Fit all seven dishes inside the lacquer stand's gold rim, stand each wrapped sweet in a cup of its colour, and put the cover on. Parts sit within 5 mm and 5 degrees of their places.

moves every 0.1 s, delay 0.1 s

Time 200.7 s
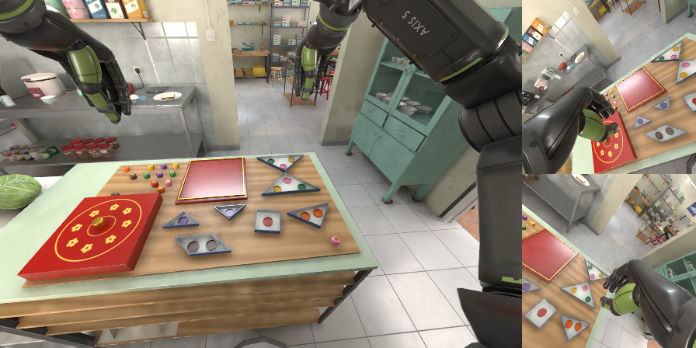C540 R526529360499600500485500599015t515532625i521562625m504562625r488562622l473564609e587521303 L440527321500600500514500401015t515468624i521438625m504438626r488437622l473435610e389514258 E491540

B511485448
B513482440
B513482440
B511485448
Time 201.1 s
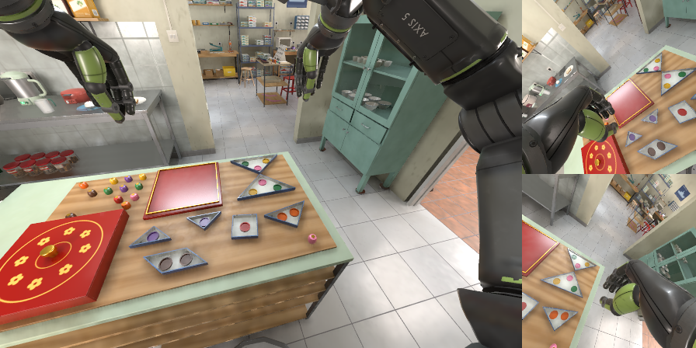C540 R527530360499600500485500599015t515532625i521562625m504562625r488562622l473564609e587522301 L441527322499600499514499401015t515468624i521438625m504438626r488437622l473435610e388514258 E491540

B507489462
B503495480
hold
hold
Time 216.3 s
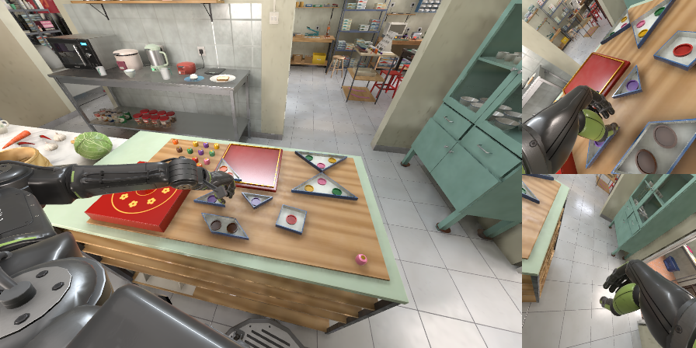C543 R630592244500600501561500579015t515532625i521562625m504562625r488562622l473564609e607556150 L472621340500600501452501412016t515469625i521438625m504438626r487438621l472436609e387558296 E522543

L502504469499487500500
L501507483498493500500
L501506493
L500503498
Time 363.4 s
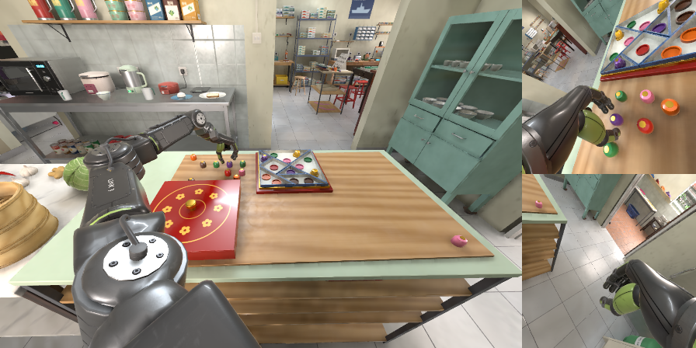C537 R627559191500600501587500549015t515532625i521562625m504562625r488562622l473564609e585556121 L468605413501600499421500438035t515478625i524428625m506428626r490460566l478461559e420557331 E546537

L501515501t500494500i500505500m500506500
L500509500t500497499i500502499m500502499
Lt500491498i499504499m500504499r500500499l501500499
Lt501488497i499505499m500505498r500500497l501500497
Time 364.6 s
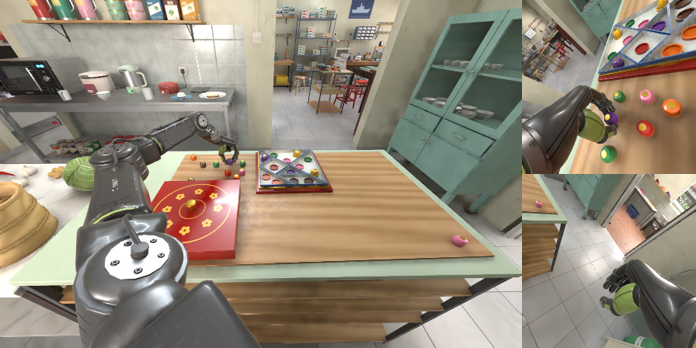C537 R627559191500600501587500549015t515532625i521562625m504562625r488562622l473564609e585556120 L470603413502600500421501439022t515470624i524434625m506433625r490460558l479460553e420557331 E546537

L538469488503504496500t500496499i500501499r500498499l500499499
L547477486504505495500t500497499m500502499l500499500
L552488484505506494500r499499502l500500501
L553495484505506493500t500496499l500501502e505500504
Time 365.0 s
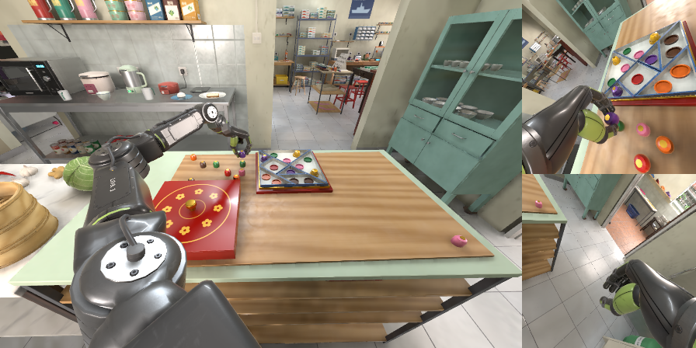C537 R627559191500600501587500549015t515532625i521562625m504562625r488562622l473564609e585556121 L489593407509599505417511445023t515471624i524434625m506433625r490458558l478459552e421557332 E546537

L553500484504506493500t500494499i499502500m500504499e507500506
L553500484504506493500t501492498r500500499l501500499
L553500483504506493500r500499498
L552500484504506493500i500503499m500505498
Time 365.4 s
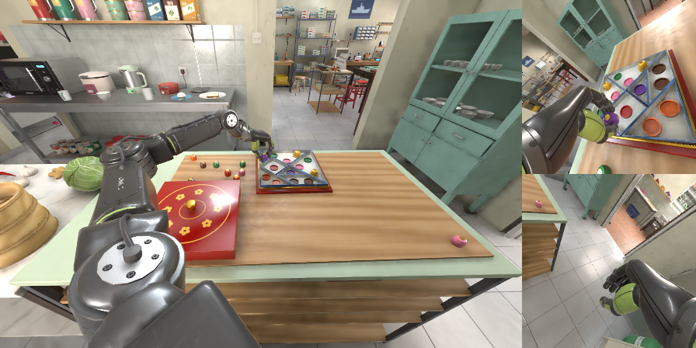C537 R627560191500600501587500549015t515532625i521562625m504562625r488562622l473564609e585556120 L512593400520598510414522453022t516470624i523434625m506433625r490458558l479460553e426558335 E546537

L550501485504506493500t500494499r500499498l500499499
L546500486504505493500t500495499m500504499r500500499
L535500488503504495500i500502500
L523500492502502497500
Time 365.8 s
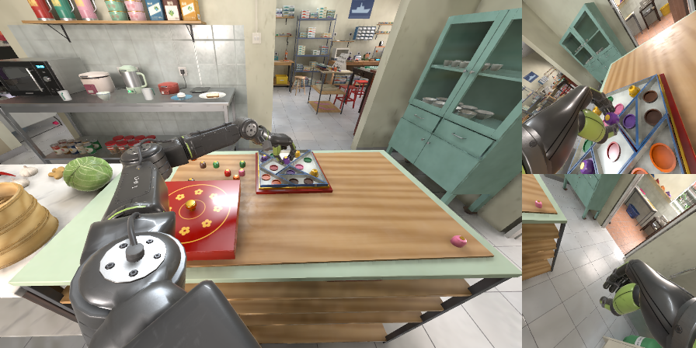C537 R627560191500600501587500549015t515532625i521562625m504562625r488562622l473564609e584556120 L531594394529595513414532461022t516471624i524434625m507433625r490458557l478459552e433561338 E546537

L511499496501501498500r500500501l500500501
L503499499t500495499m500503499
Lt500496499i499501500m500502499r500500502l501501501
Lt500497499r500501502l501501502
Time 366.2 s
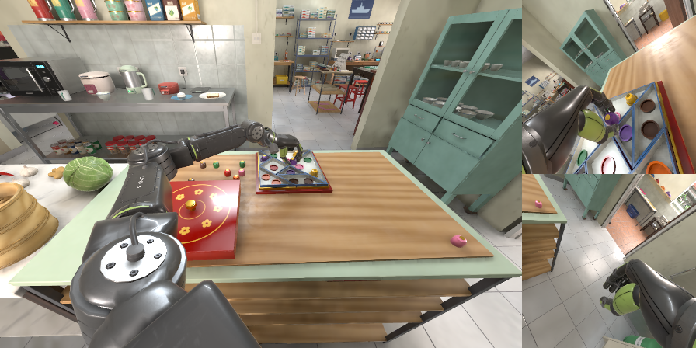C537 R627560191500600501587500549015t515532625i521562625m504562625r488562622l473564609e585556120 L534593393531594514414534462022t516471624i524434625m507433625r490458558l478459553e434561339 E546537

Lr500501502
Lr500501502l500501502
hold
Lt500495499m500503499
Li500502499r500500499l501499499
Lt500494499r500499498
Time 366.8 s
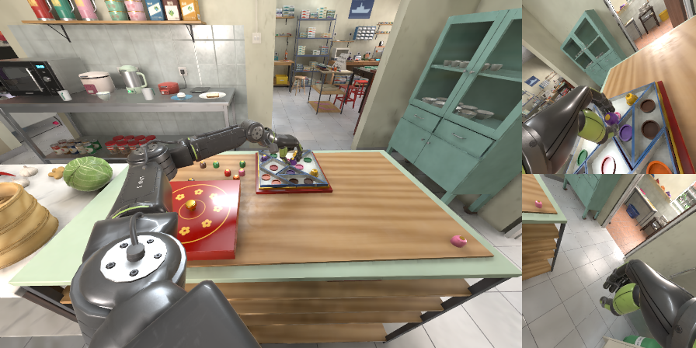C537 R627560191500600501587500549015t515532625i521562625m504562625r488562622l473564609e585556120 L534593393531594514414534462023t516471624i523434625m507433625r490459561l478460555e434561339 E546537

L500500500t500495499
L499500500t500494499m499504499l500500499
Lr500500499
hold
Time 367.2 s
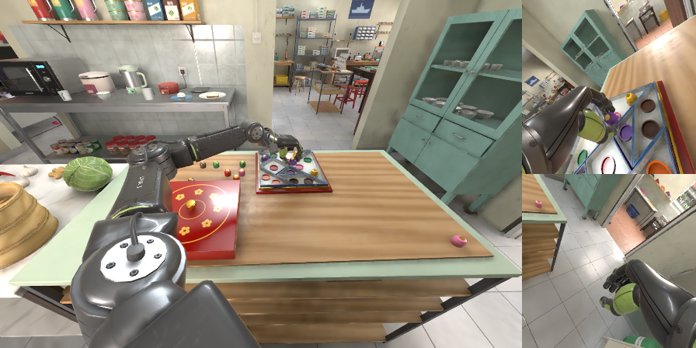C537 R627560191500600501587500549015t515532625i521562625m504562625r488562622l473564609e585556120 L534594393531594514414534462022t515471624i524434625m506433625r490458559l479459554e434561339 E546537

Lr500500499l500499499
hold
L498503499t500496499m500503499
L495509499l501501501
L494515499r500500501
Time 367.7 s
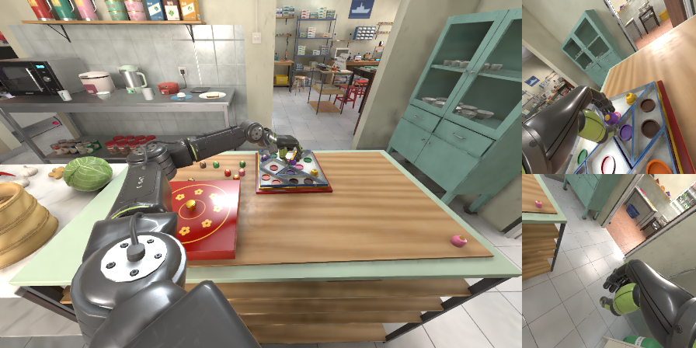C537 R627560191500600501587500549015t515532625i521562625m504562625r488562622l473564609e584556120 L533595393531594514414534462022t515471624i524434625m506433625r490458558l478459553e433562338 E546537

L497519499i500501500e497499499
L499519499l500500501e500502500
L500515500e499503499
L501511500t500498500i500501500m500501500
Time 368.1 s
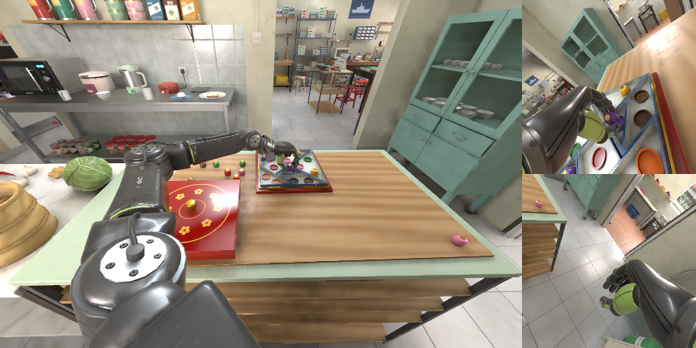C537 R627560191500600501587500549015t515532625i521562625m504562625r488562622l473564609e585556121 L532602393531594514414534462022t515471624i524434625m506433625r490458559l479460554e432562338 E546537

L502504501t500501500i500500499m500501500
Lt500502500i500498500m500498500l500500499
Lt500504500i500496500m500496500
Lt500503500
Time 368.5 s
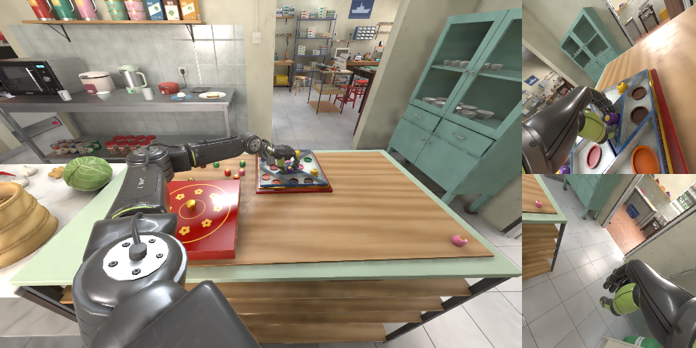C537 R627560191500600501587500549015t515532625i521562625m504562625r488562622l473564609e585556121 L532604393531594514414534462025t515473624i524433625m506432625r490458559l478460554e433562338 E546537

Li500499500m500499500
hold
L499495500t500505500i500497500m500497500r500500502l500500502
L497487501500499500500t500506500l500500503
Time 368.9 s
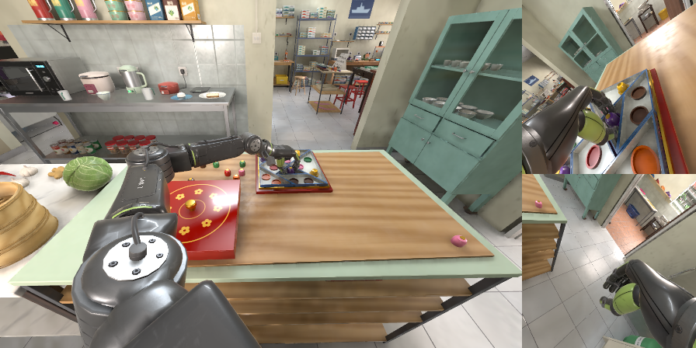C537 R627560191500600501587500549015t515532625i521562625m504562625r488562622l473564609e585556121 L532604393531594514414534462031t515476624i524430625m506429626r490458560l478460554e432562338 E546537

L487482503499497501500t500504500l500500503
L471482505498493502500t500501500r500500502l500500503
L457486508498490504500m501500500
L448492509497488505500r500500502
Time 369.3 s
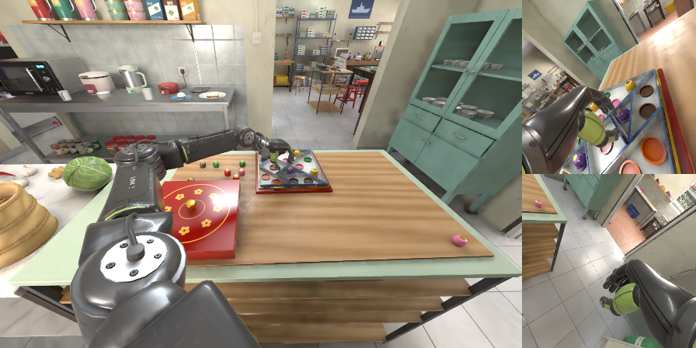C537 R627560191500600501587500549015t515532625i521562625m504562625r488562622l473564609e585556121 L521597395526595515417530454038t515480624i524427625m506427626r490458562l478460558e426559335 E546537

L444497510497487505500r500500502l501500501
L443500511496487505500
L443500511496487505500
L443499511496486505500r500501501l500501501
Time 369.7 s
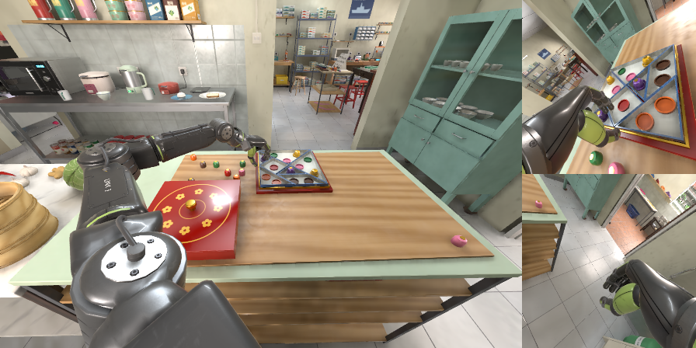C537 R627560191500600501587500549015t515532625i521562625m504562625r488562622l473564609e585556121 L496597400517598514426522437038t515480624i524427625m507427626r490458564l479460559e415555327 E546537

L443499511496486504500
L442499512495487504500r500501501
L442499512495487504500r500501501
L443499511495486504500
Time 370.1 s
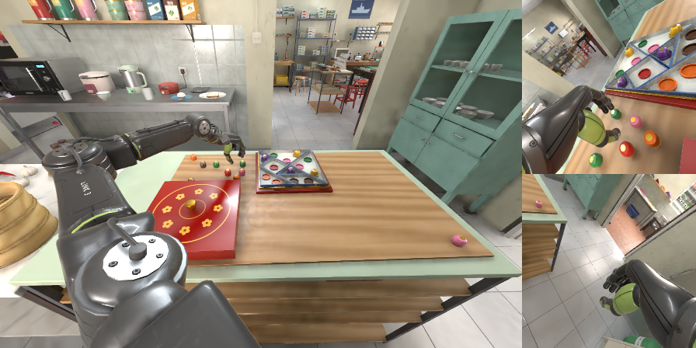C537 R627559191500600501587500549015t515532625i521562625m504562625r488562622l473564609e585556121 L471597405508599510439513422038t515480624i524427625m507427626r490460566l478461559e408551320 E546537

L443499511495486504500e492499492
L443499512495486504500
L447502511495487503500
L452507509496489503500
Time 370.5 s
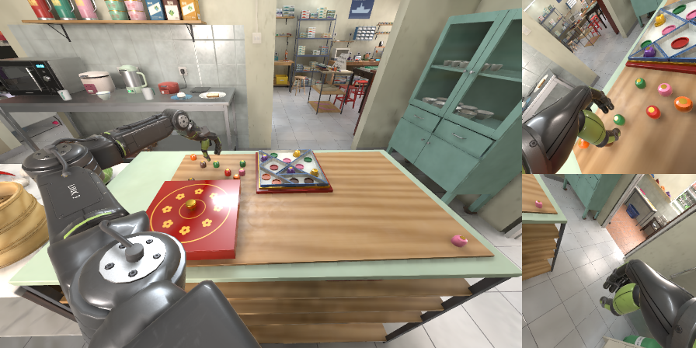C537 R627559191500600501587500549015t515532625i521562625m504562625r488562622l473564609e585556121 L446597410503600503456504410038t515480624i524427625m507427626r490460566l478461559e406550317 E546537

L464511507497492503500
L480514504498495502500
L493512502
L499506501
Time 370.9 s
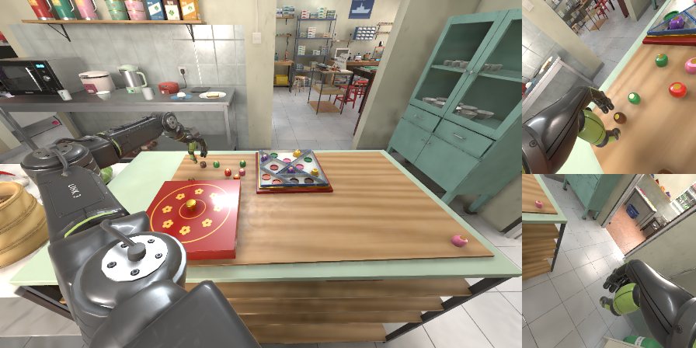C537 R627559191500600501587500549015t515532625i521562625m504562625r488562622l473564609e585556121 L436602412500600500464500407038t515480624i524427625m507427626r490460566l478461559e406550317 E546537

hold
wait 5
L502499500
hold
L502499500
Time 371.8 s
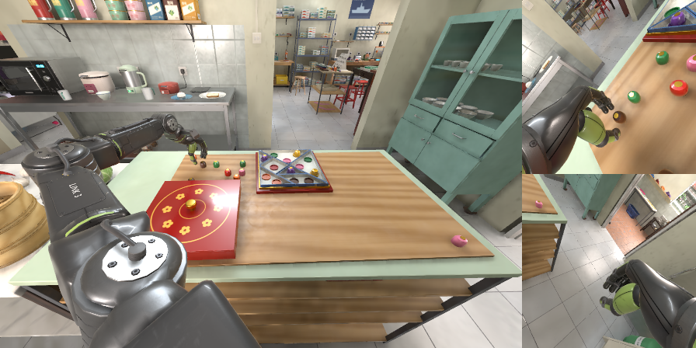C537 R627559191500600501587500549015t515532625i521562625m504562625r488562622l473564609e585556121 L436603412500600500464500407038t515480624i524427625m507427626r490460566l478461559e406550317 E546537

hold
hold
L505506503
L508513505499500499500t500495500i500504501m500506500
L507516504
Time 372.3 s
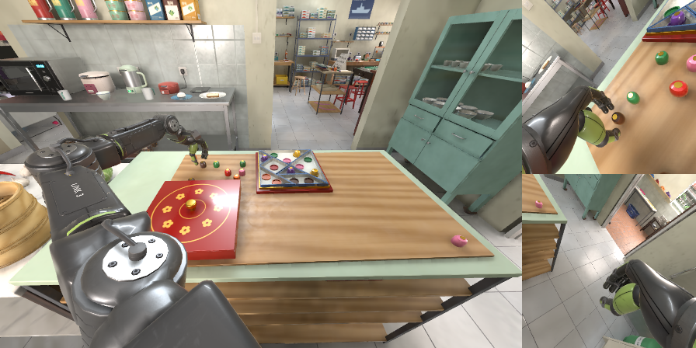C537 R627559191500600501587500549015t515532625i521562625m504562625r488562622l473564609e585556121 L437606413501600499464500407036t515479624i524428625m507428626r490460566l478461559e407551319 E546537

L503515502t500495500i500505500m500506500
L501509500t500495500i500504500
L500503500t500495499i500504499m500503499
Lt500489497i499507498m499506497r500500497l501500498
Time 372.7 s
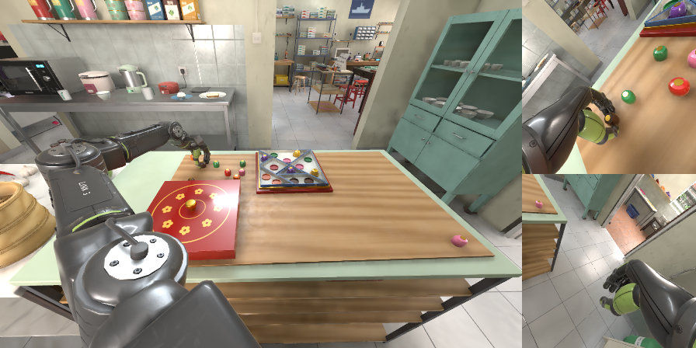C537 R627559191500600501587500549015t515532625i521562625m504562625r488562622l473564609e585556121 L438610413501600499464499407024t516473624i524434626m507434626r490460566l478461559e408551320 E546537

Lt500491498m499506498
Lt500493498i499504499m500504499r500500497l501499497
Lt501492498m500504499r500500497
L501497500t500493499r500500497l500500498
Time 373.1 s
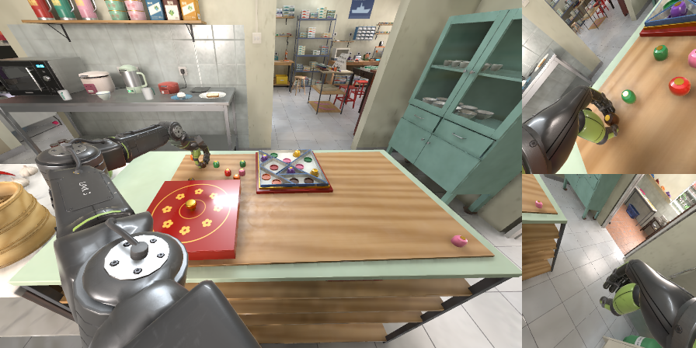C537 R627559191500600501587500549015t515532625i521562625m504562625r488562622l473564609e585556121 L438610413501600499464499407022t515472624i523435625m506435625r490460562l479460556e408551320 E546537

L502491500r500500497l500500498
L504483499500501500500r500500497l500500498
L513473496501505500500t500494498i500503499m500503499l500499498
L525467493502510499500t500496499i500502500r500499498l500499498
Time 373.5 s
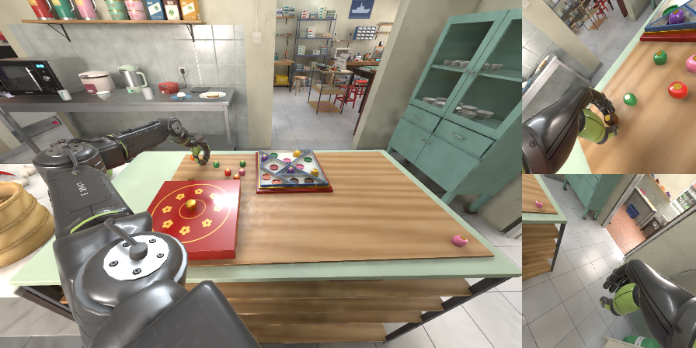C537 R627559191500600501587500549015t515532625i521562625m504562625r488562622l473564609e585556121 L440604412501600500461500408022t515472624i523435625m506435625r491460559l479460554e407551319 E546537

L538469490503514499500t500497499i500501500m500502500r499498499
L547476488503518498500r499498500l500500501
L553487486503520497500r500499501
L554496485503521497500m500502499r500500502
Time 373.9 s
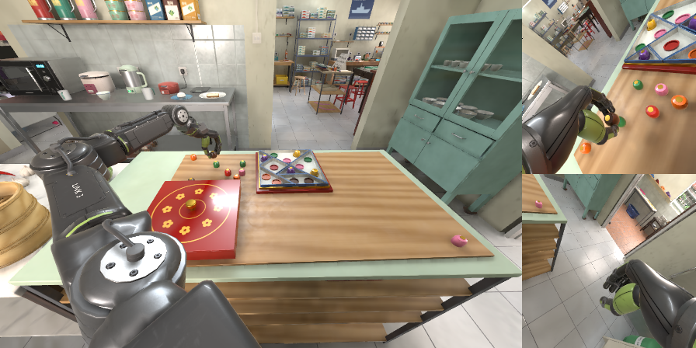C537 R627559191500600501587500549015t515532625i521562625m504562625r488562622l473564609e585556121 L458593407504600504439506421023t515473624i524435625m506435626r490458558l478459553e408551320 E546537

L555499485504522497500
L555500486503522496500t500497499l501500501
L554500486503521496500r500500501
L554500486502521496500t500495499i500502499m500503499
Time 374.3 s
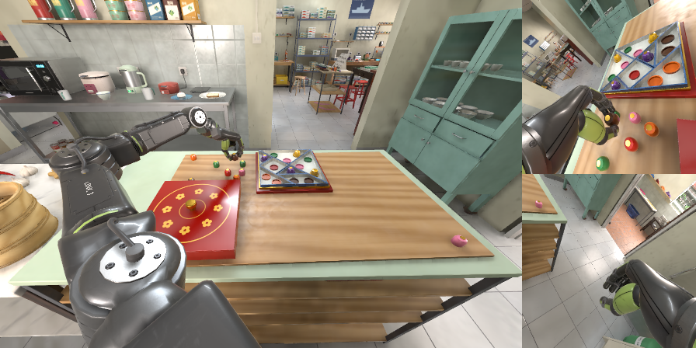C537 R627559191500600501587500549015t515532625i521562625m504562625r488562622l473564609e585556121 L482593401511599507418513445023t515473624i524435625m506435625r490459560l479459555e412553325 E546537

L554500485502521496500t500493499i500503499r500500499l500500499
L554500486502521495500t501492499m500504499r500499498
L553500486501521495500i499504500r500499497l500500498
L554500486501521495500i499503500l500499498e529506520
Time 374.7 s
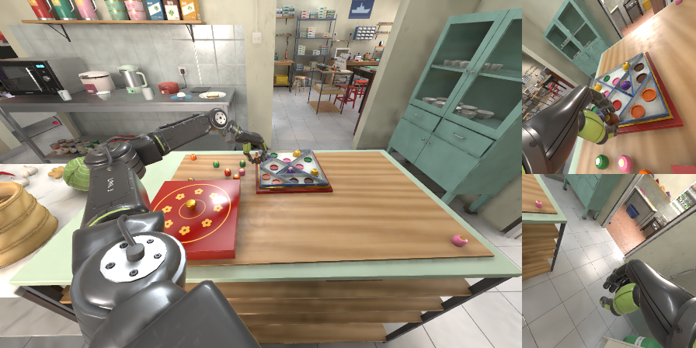C537 R627559191500600501587500549015t515532625i521562625m504562625r488562622l473564609e585556121 L505593394520598505406520474022t515472624i524435625m506435625r490458558l478459553e422557332 E546537

L554500486501521495500t500495499m500503499
L554499486501521495500t500497499i500502499l501500500
L553501486500521495500t500498499m500502499r500501502l501501502
L553500486500521495500i500501500r500501503
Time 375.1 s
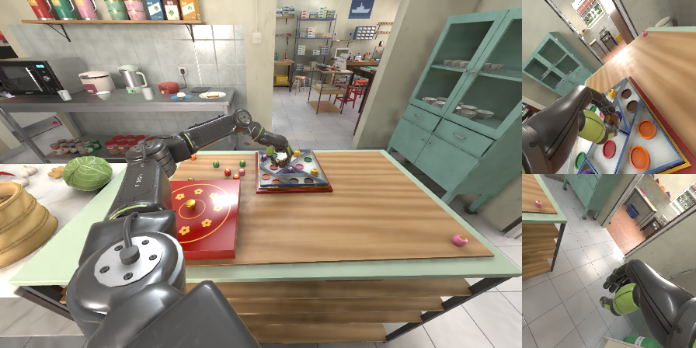C537 R627559191500600501587500549015t515532625i521562625m504562625r488562622l473564609e585556121 L528593387527596498404527505023t515473624i524436625m506435625r490458558l479459553e439560341 E546537

L551500487499520495500t500498500m500501500r500501503l500501503
L547499488499518496500t500495499m500502500
L535499491500513497500i500502499l500500501
L523499493500509498500
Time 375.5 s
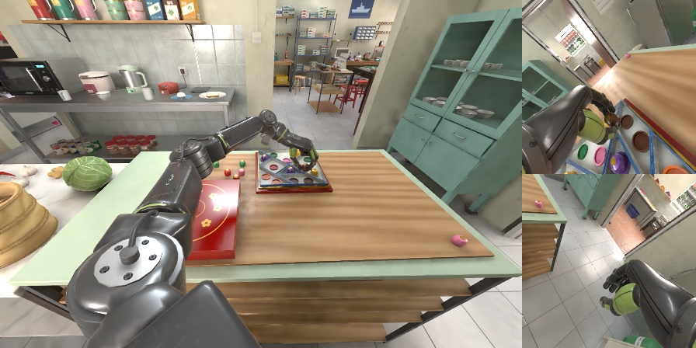C537 R627559191500600501587500549015t515532625i521562625m504562625r488562622l473564609e585556120 L547593382532594489411533530023t515473624i524435626m506435626r490459561l479460556e459564345 E546537

L510499497t500497500
Lr500500501
Ll501500501
Lt500497499
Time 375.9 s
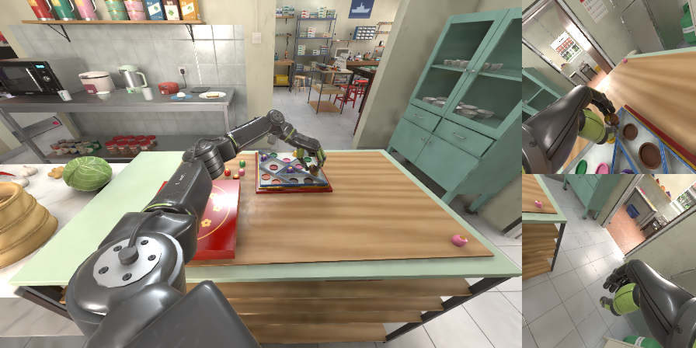C537 R627559191500600501587500549015t515532625i521562625m504562625r488562622l473564609e585556121 L550593381532594488412534533023t515473625i524436625m506435626r490459562l479460556e463564345 E546537

Lt500498499i500501500r500500501
Lr500500501l500501501
Lm500501499r500501502
Lt500496500m500502499
